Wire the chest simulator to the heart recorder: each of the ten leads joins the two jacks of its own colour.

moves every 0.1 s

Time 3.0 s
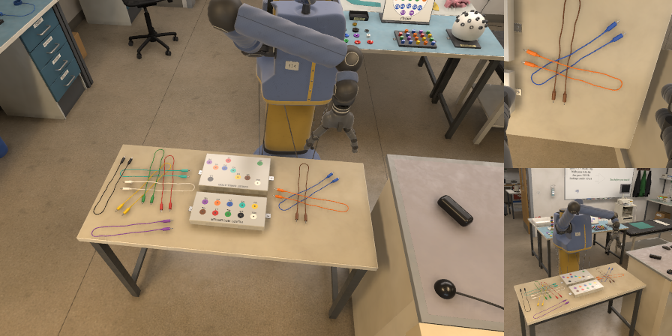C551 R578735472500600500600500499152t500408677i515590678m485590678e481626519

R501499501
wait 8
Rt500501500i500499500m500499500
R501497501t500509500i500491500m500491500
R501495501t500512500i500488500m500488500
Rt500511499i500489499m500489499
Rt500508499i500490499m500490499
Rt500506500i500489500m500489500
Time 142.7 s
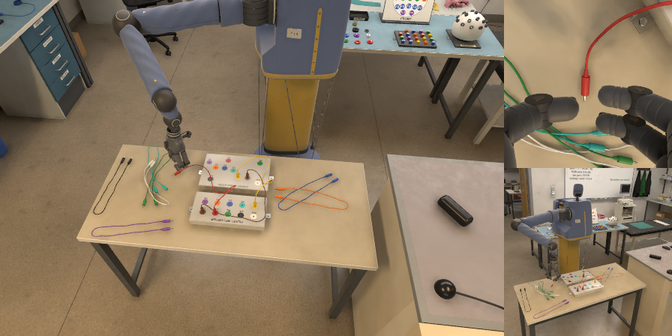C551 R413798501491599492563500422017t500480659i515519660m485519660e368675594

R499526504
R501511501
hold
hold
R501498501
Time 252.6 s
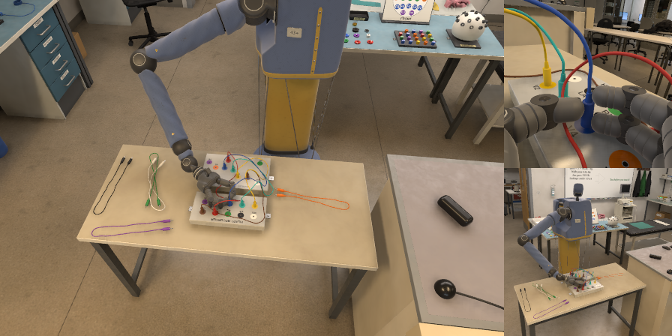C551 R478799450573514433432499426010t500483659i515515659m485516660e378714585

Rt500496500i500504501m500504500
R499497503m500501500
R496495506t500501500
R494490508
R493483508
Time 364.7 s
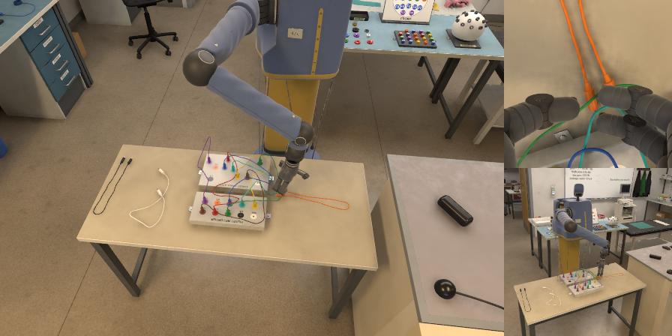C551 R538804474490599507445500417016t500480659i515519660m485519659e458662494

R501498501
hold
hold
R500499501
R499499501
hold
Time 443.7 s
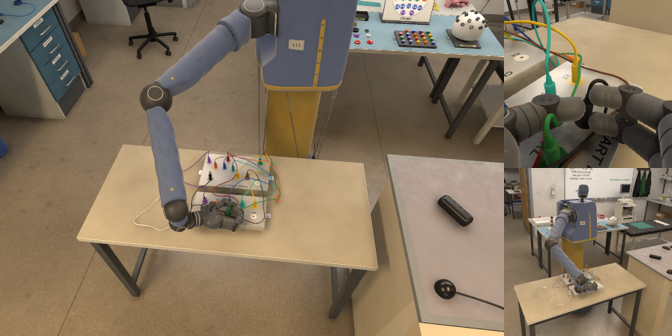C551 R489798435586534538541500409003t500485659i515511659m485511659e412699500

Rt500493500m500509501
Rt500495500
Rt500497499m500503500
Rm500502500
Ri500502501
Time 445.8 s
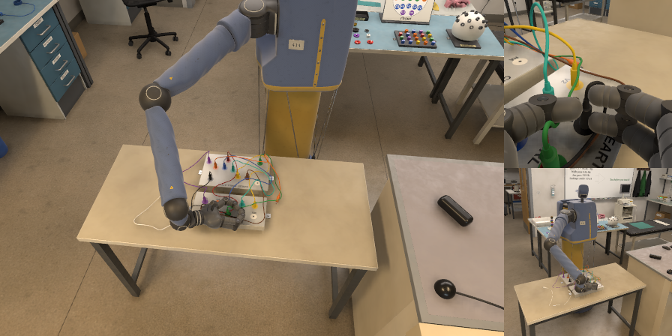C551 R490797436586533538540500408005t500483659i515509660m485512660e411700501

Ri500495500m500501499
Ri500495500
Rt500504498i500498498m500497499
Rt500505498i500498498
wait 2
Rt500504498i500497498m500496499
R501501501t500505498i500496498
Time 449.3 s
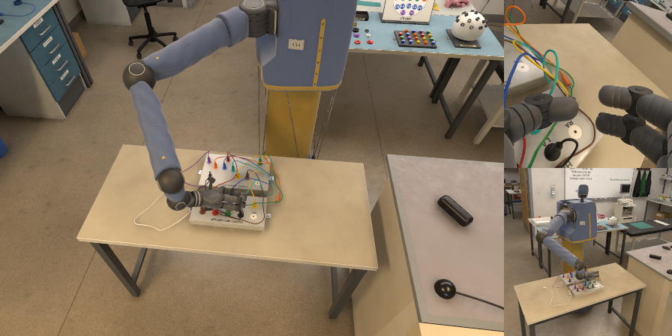C551 R492772438583543535554454430017t500479659i515519660m485519660e397683512

R513494510459480493500
R514496510460479493500
R514497510460478493500
R513498510461476494500e498480502
R513498511461475495500e499477502
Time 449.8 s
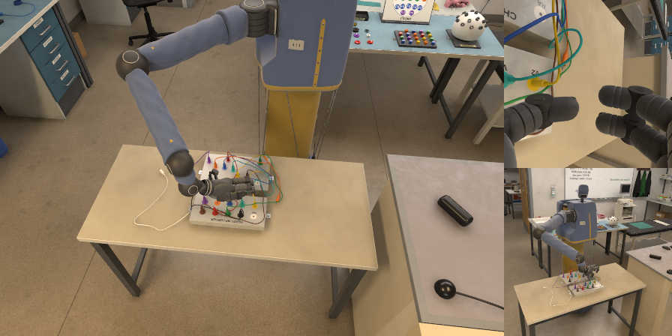C551 R498771443577556531558419503017t500480659i515519660m485519660e393673516

R514497510462474495500
R514496510463473495500
R514498511464472496500
R513498511465471496500
R514497510465470497500e505481497
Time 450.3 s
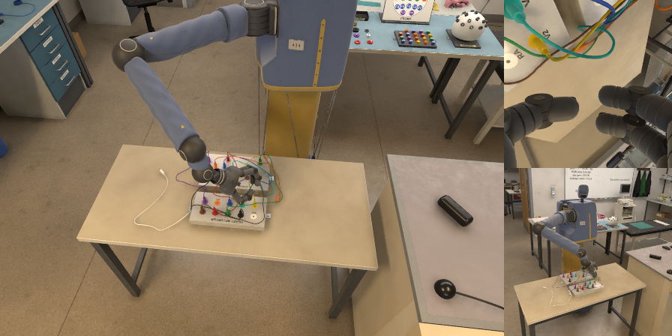C551 R505771448569568525529443576017t500480659i515519660m485519660e393663517

R514497510466469498500e505480496
R514497510467468498500e506479495
R513499511468467499500
R514498510469466499500e504490496
R514498511470465500500e504497496
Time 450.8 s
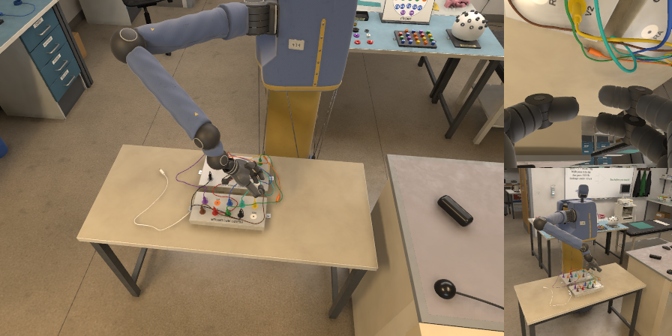C551 R512771453559579518473498596017t500480659i515519660m485519660e395653515

R514498511471464501500
R514497511472463501500
R515497510473463502500e508492492
R514498510474462502500e507497492
R514498511475461503500
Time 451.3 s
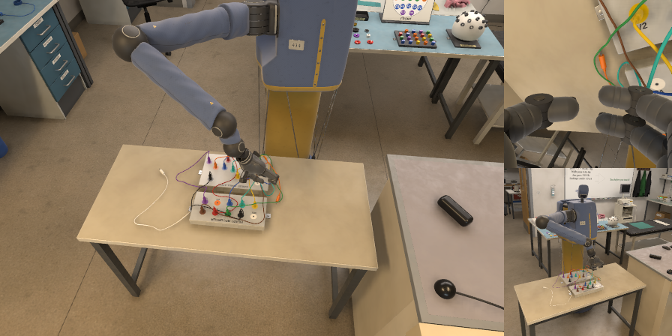C551 R518770457548587512424534556017t500480659i515519660m485519660e399649511

R514498511476461504500
R515498511477460504500
R514499510478460505500
R514501511479459506500e513496487
R514503511480459506500e515500486
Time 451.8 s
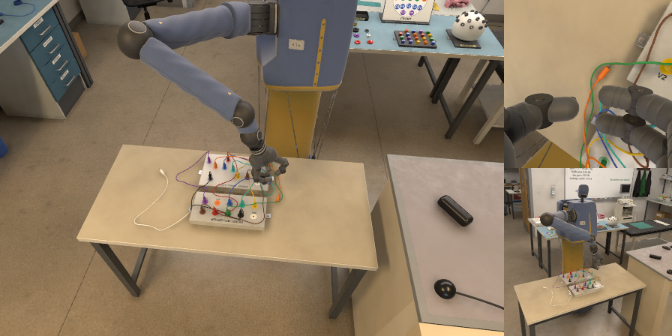C551 R525771463535594503412534467017t500480659i515519660m485519660e407643504

R514506510482459507500
R514510511483458508500
R516515511484457509500
R515524511486461508500e531500475
R512539509491474506500e528512475
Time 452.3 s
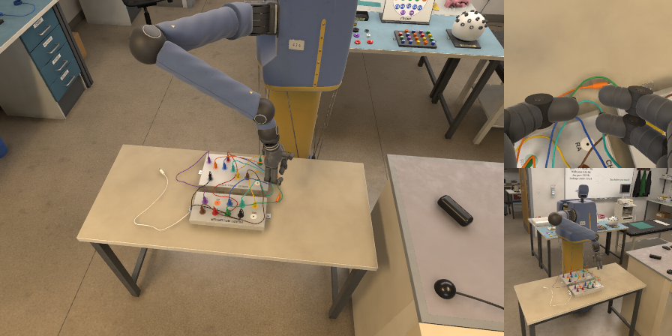C551 R532779468522597496459505409017t500480659i515519660m485519660e422640492

R507549507495486503500e528512477
R503546504e532500479
R500533501499499500500e529492484
R500516501e516495492
Re502500499
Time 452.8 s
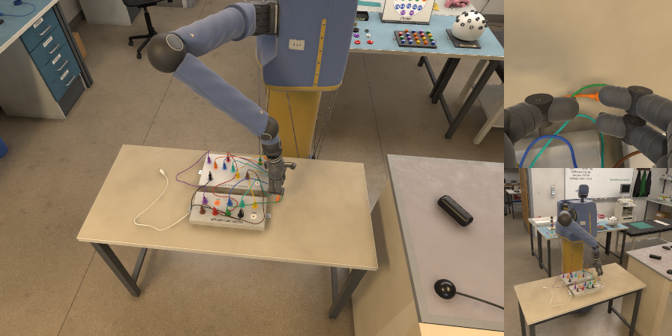C551 R533799469520598494472500404017t500480659i515519660m485519660e437640482

hold
hold
R501499500
hold
hold
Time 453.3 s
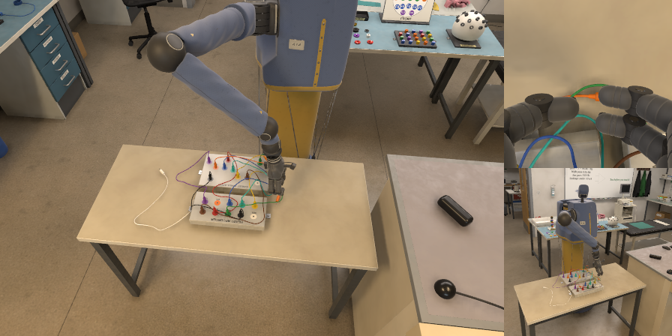C551 R533799469520598494471500404017t500480659i515519660m485519660e436640482

R501499501
hold
hold
R501508500e507500496
R501517500e517500491
R502521501e521501489
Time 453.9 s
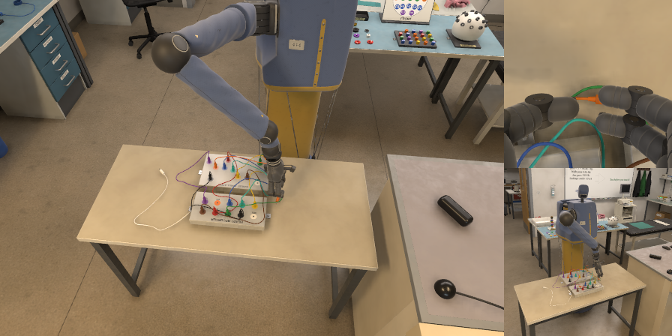C551 R533804469520598494471500404017t500480659i515519660m485519660e440640480

R501520501e519502490
R501516501e515504492
R500512501e511504494
R501509501
R501506501
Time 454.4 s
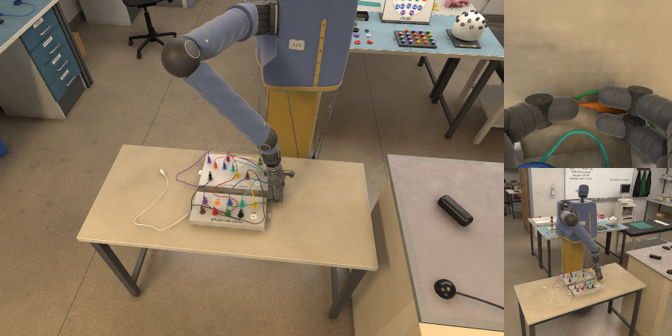C551 R533812469520598494471500404017t500480659i515519660m485519660e448641476

R501503502
R501500502
hold
hold
hold
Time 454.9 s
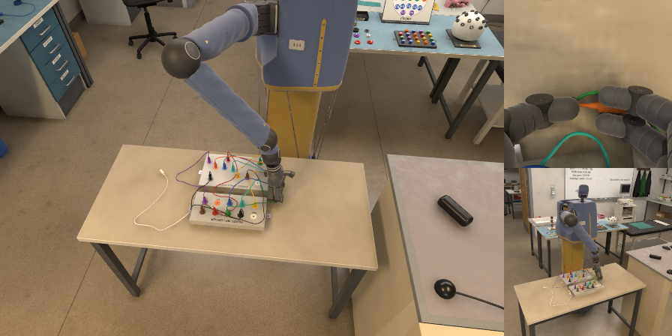C551 R533812469520598494471500404017t500480659i515519660m485519660e448642476

hold
hold
R500499501
hold
Rt500499500
hold
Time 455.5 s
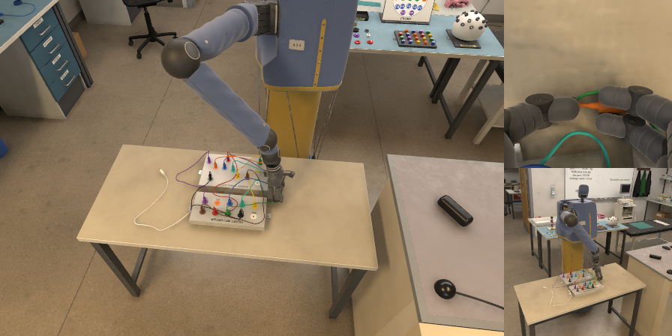C551 R533812469520598494471500404017t500480659i515519660m485519660e448642476

hold
R506499500e499506499
R511499498e499511498
R513500497e498513498
R513499496e499513498
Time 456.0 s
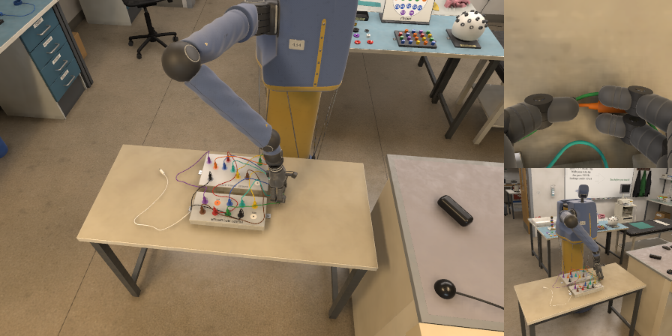C551 R537812468520598494471500404017t500479659i515519660m485519660e448645475

R513499497e499513498
R514499497e499514498
R514499498e499514498
R513498498t500501500e500512498
R509494499e494509501
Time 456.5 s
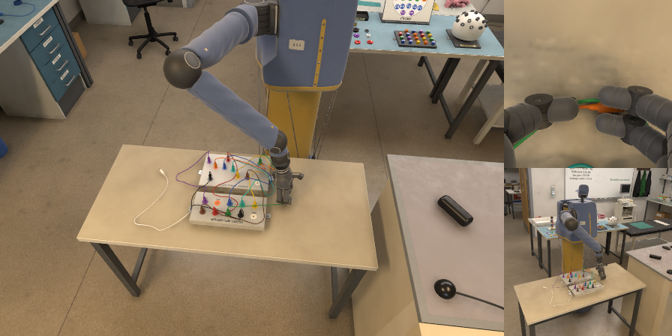C551 R543812466520598494471500404017t500480658i515519660m485519660e449651474

R504487500e487506505
R501478500e483501508
R500473501t500499500e486493508
R500481501e493493505
R501492500e498498502
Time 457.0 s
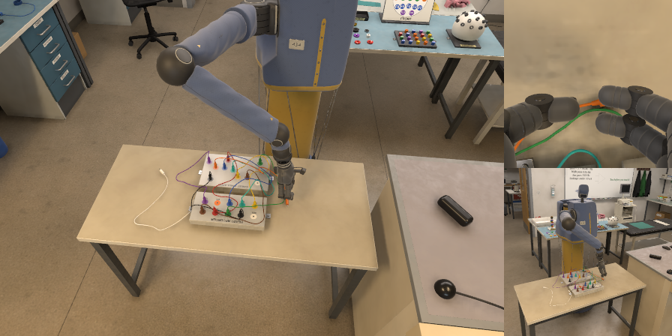C551 R544803466520598494471500404017t500480658i515519660m485519660e443649477

hold
hold
R501486501501503500500
R500475501502508500500
R501479501504521500500e487505506
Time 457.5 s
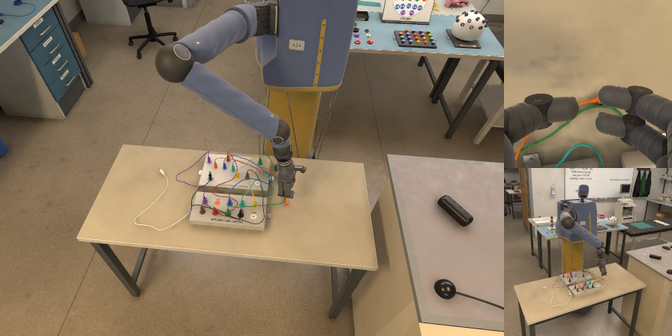C551 R543798466520598494466501406017t500480658i515519660m485519660e442646478

R501491501506534500500e485522504
R500500500507542499500e489522502
R500500499507545499500
R501499499507545499500
R501499500507544499500
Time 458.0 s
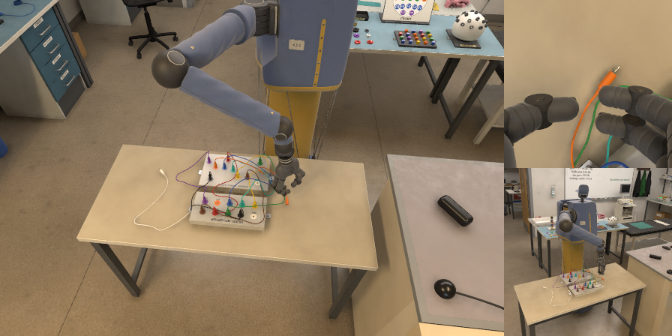C551 R543796465517598493416510446017t500479658i515519660m485519660e438654479

R501499500506545499500e502509498
R500499500506545499500
R501499500506545499500
R500499500505545499500e500509499
R501498500504545499500
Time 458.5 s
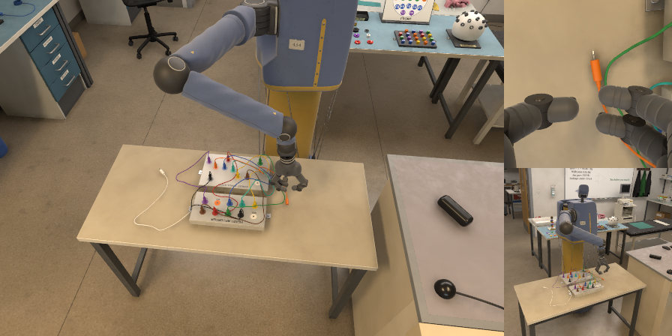C551 R543796465512599492407514534017t500479658i515519660m485519660e438658478

R501499500504545499500
R501499500504545499500e502509498
R501499500504545498500
R500499500503545498500e501508499
R500499500503545499500
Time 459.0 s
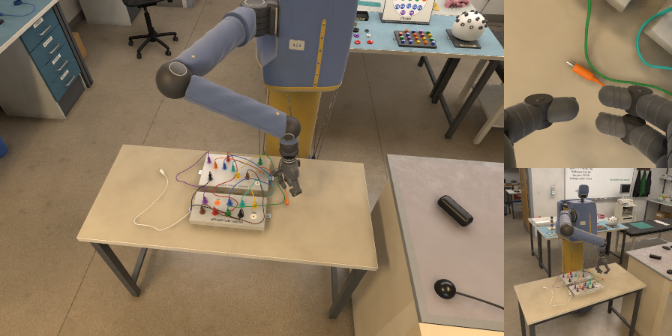C551 R543796464509599491455512589017t500479658i515519660m485519660e439663477

R501499500503545498500
R501499500502545498500e501509499
R500498499501545498500
R500498499501545498500
R500500500501545498500
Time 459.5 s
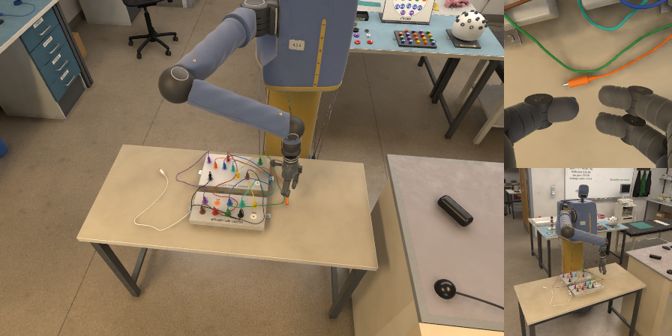C551 R542796464504599490535508593017t500479658i515519660m485519660e440667477

R501499500501544498500
R501499500501544498500
R501499500500544498500
R500499501499545498500
R500498500499545497500e508489496
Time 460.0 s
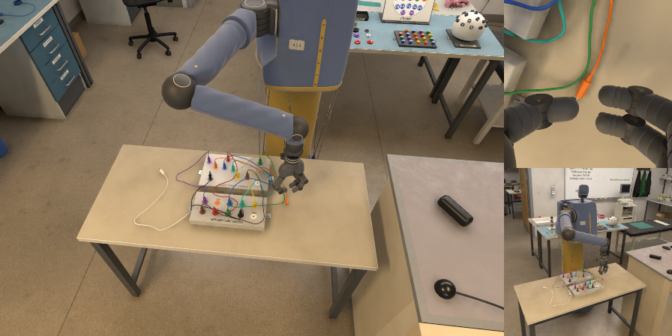C551 R542796463499599489595504530017t500479658i515519660m485519660e442673476

R500500500499544497500
R501502499498541498500
R501513501499528499500e507507496
R501523500499514499500e505509497
R501518500499505499500e501509498
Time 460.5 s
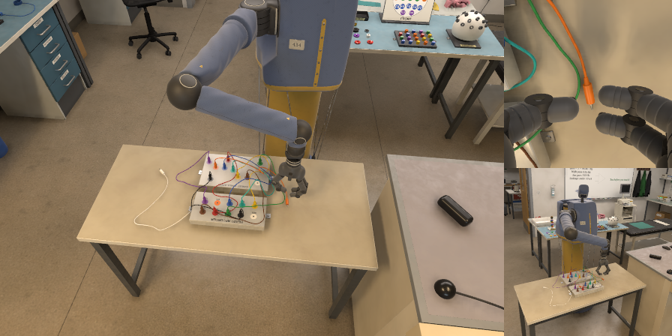C551 R541800463496599489597501474017t500479658i515519660m485519660e447672473

R500508502
R501498501500500500500
hold
hold
hold
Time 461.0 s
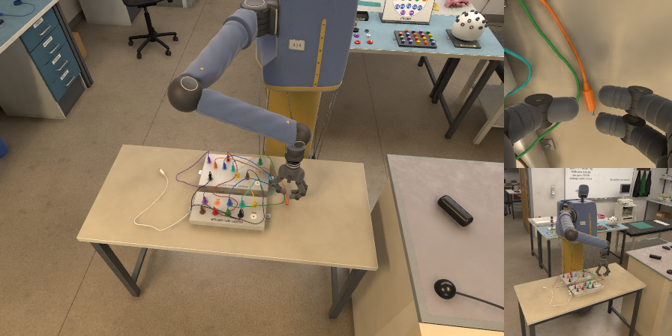C551 R541804463496599489596500471017t500479658i515519660m485519660e447673473

hold
R501504500500492500500
R501509499500485500500
R501511498500481500500
R501511499500482500500
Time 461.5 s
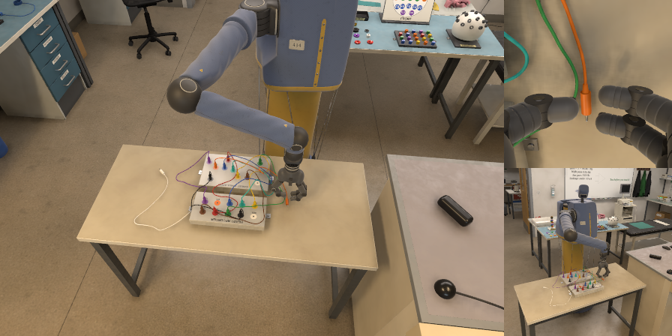C551 R542807462499599488600500492017t500479658i515519660m485519660e446675474

R500513500499489500500
R500513501e500507501
R501511501e501506500
R501507500500500500500e499507501
R501503501
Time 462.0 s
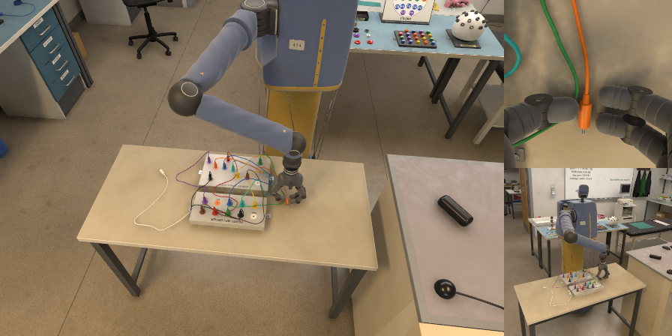C551 R542813462500599488600500499017t500480658i515519660m485519660e446678474

hold
Rt500500501
hold
Rt500504501i500496501m500496500
R500501501m500495500
R499501501t500504501i500495501m500495500
Rt500503501i500495501m500495500
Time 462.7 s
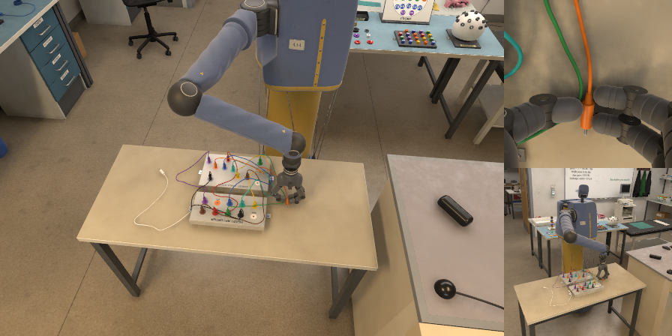C551 R541813462500599488600500499008t500484658i515514660m485514660e446679474

Rt500503501i500495501m500495500
Rt500498500i500495500m500500499
R501501501t500502499i500497499m500497498
R501500501m500496498
R500497501t500503499
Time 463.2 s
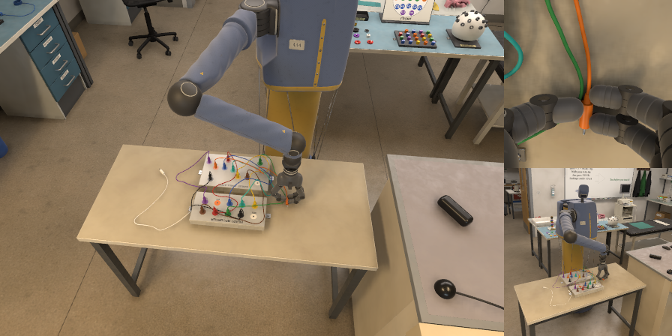C551 R541813461500599488600500499005t500484658i515510660m485512660e446679474

R500491501
R501486501t500503499i500498499
R501480501t500504499i500498499
R501477501t500504498m500496498
R501484501t500505498i500497499m500495498
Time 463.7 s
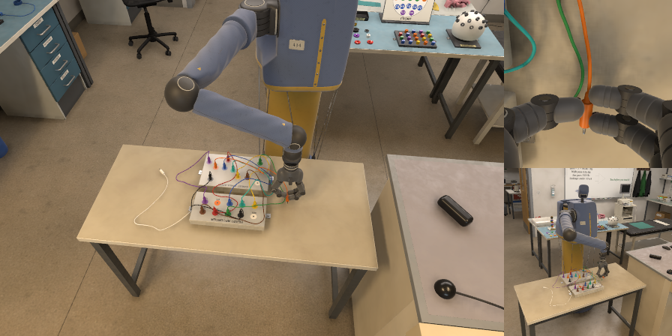C551 R541806461500599488600500498004t500485659i515510660m485512660e444674475

R501494501t500505497i500496498
Rt500506497m500494497
hold
R501496501t500507496i500495497m500493496
R500482501e497487501
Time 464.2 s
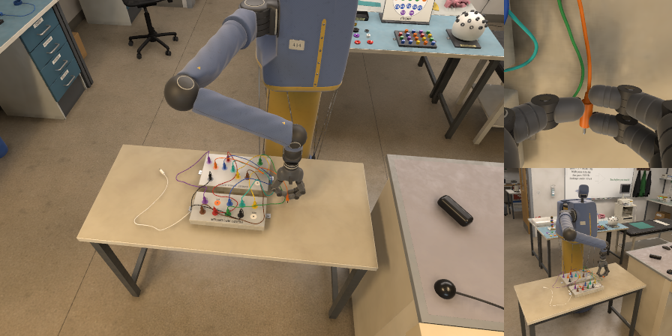C551 R541803462500599488600500498004t500485659i515510660m485512661e444673475

R497466501e492476504
R485454499500501500500t500509496i500494497m500491496e478469512
R472451497500502499500e462467522
R466460497498509494500t500509494i500493496m500491495e448472533
R467469497497516488500e438486543
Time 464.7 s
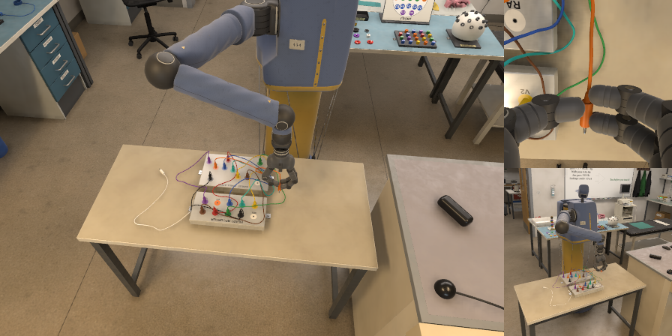C551 R529782460505599485599494490003t500485659i515510660m485512661e430657483

R469476498497519486500t500510493i500492495m500490494e434500549
R471481497497520484500e435510554
R473487498498521483500
R474489498499521483500t500511493i500491495m500488494
R474492498499521482500
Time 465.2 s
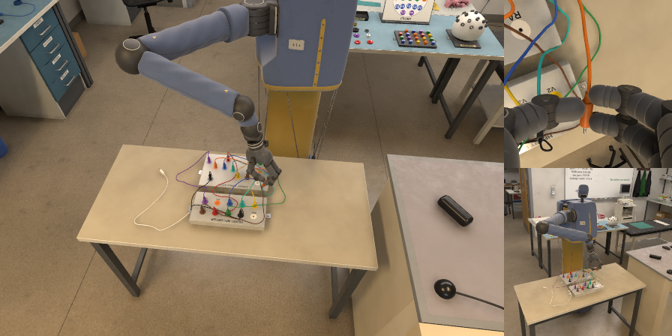C551 R516775458524594477585468458003t500485659i515510660m485512661e398661510

R474496498500521480500t500512492i500490494m500488493
R473498499501521479500
R471499498503522478500t500513492m500487493e459520570
R469500498505523475500
R466500497506524472500t500514491i500489493m500486492
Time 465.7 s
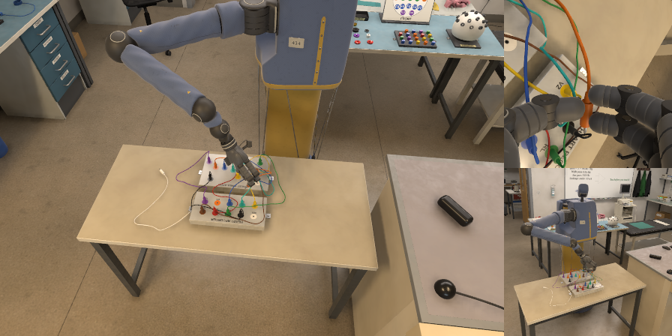C551 R500773456549580466539445426003t500485659i515510660m485512661e376672544

R461502497508524469500
R458501497510525465500
R456502497513524463500t500515490i500488492m500485491
R457503497515521462500
R458504496516518461500t500516489i500487492
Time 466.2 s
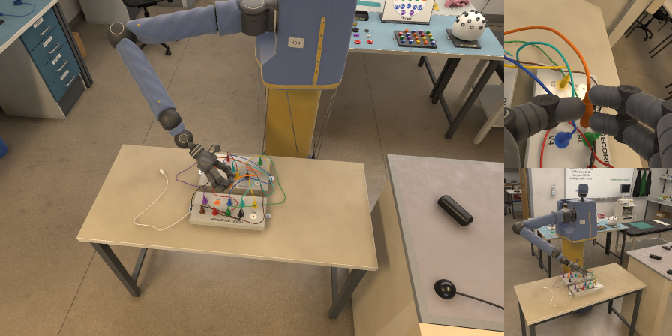C551 R479773454574550455472463412003t500485659i515510660m485512661e367678576

R459510496517515462500t500517489m500484490
R462524497515511468500
R469536498511507476500
R484539500506504487500t500518488i500486491m500483490
R496533501e505517480
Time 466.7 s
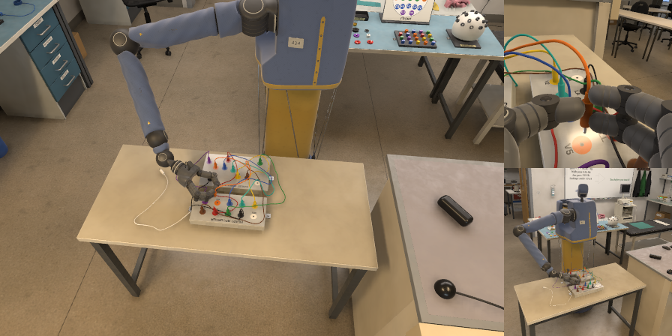C551 R463788452583526451450499413003t500485659i515510660m485512661e367685576

R503518501t500519487i500485490m500482489e503509486
R502505500e502504492
hold
Rt500520486i500484490m500481488
R501499501
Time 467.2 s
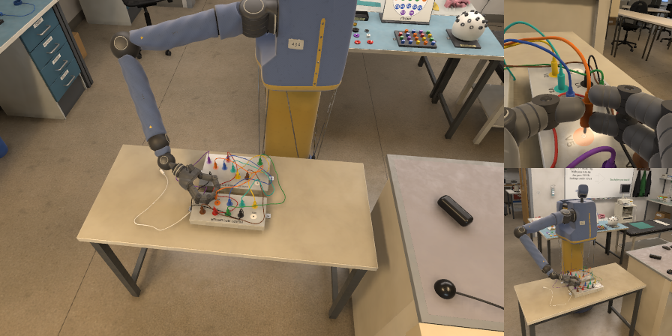C551 R463791452583526451450498414003t500485659i515510660m485512661e368687572

Rt500521485i500483489m500480487
hold
R502497500
hold
Rt500522484i500482488m500479486
R501499501
Rt500523483i500481487m500478485
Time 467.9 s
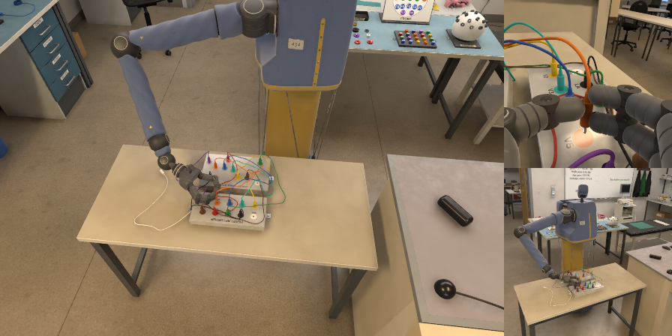C551 R464791452583526451450498414003t500485659i515510660m485512661e368687572

R502502501
R504508500500500499500
R504510500
R504506499
R502502500t500524482i500480487m500477486
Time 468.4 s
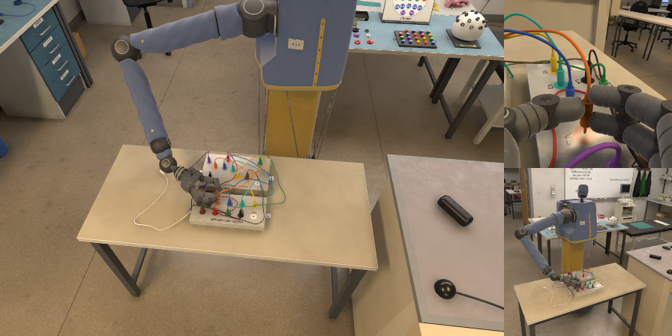C551 R465794451583525451450499414003t500485659i515510660m485512661e369689569

R502500500
hold
hold
hold
R501500501
R502502501
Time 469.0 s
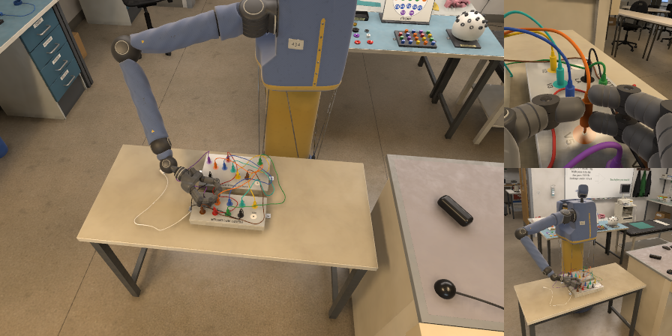C551 R465795451583526451450499414003t500485659i515509661m485512662e369690569

R502503501
R501503501
hold
R501501501
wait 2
R499501502
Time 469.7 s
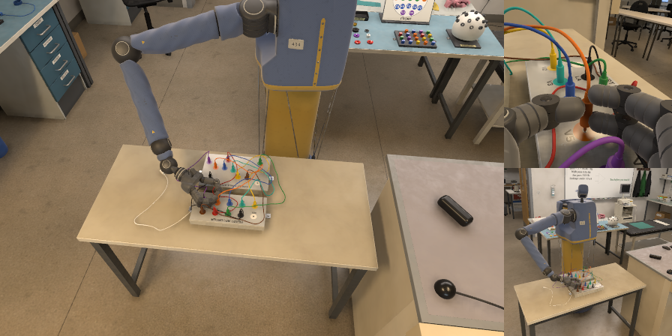C551 R465796451583526451450499414003t500485659i515509661m485512662e369690568

R497502503
R496503504
R495504505t500526481i500479486
R497504503
R499506502
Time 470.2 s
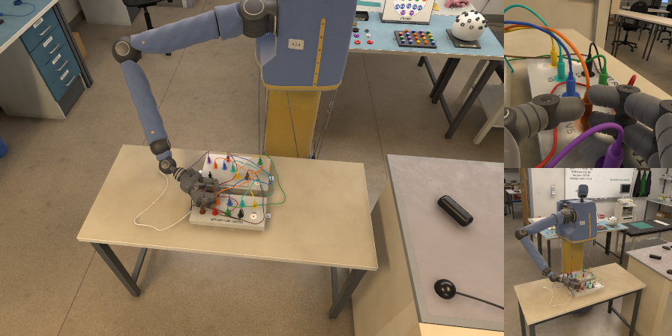C551 R463797452584525451450499414002t500485660i515509661m485511662e369691569

R500508502m500476484
R500509501
hold
hold
hold
R501501501t500524482i500482487m500479486
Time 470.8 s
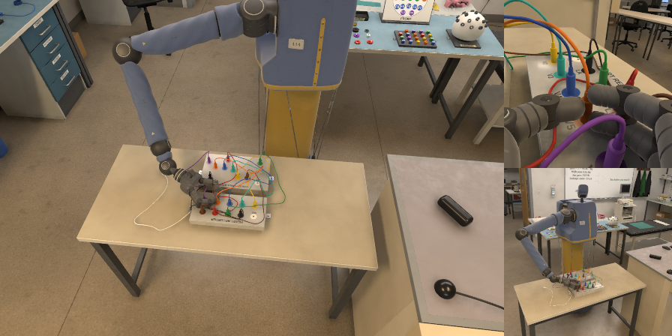C551 R463799452584525451450499414002t500485660i515509661m485511662e370692568

R501498501t500513491i500493493m500490492
Rt500499498i500505498m500502497
Rt500494499i500510499m500507498
R501498501i500511500m500508498
R501497501t500495500i500507501m500507500
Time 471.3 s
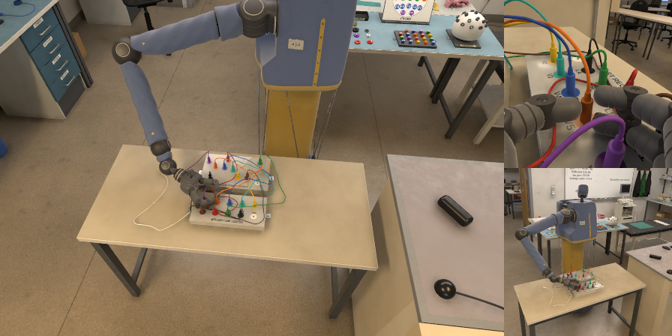C551 R463799452583526451450499414013t500481659i515517660m485516660e369691568

R499496502m500503501
R495494504
R493489506t500501500
R492482507i500499500m500499500
R494470505
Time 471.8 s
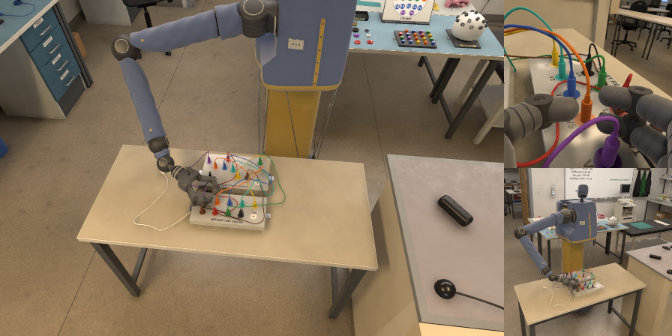C551 R461795454583526451449499414017t500480659i515519660m485519660e368689573

R495460504501500501500
R485456511506500506500
R472460521511501512500
R465472526515501516500i500501500
R466485526517501519500
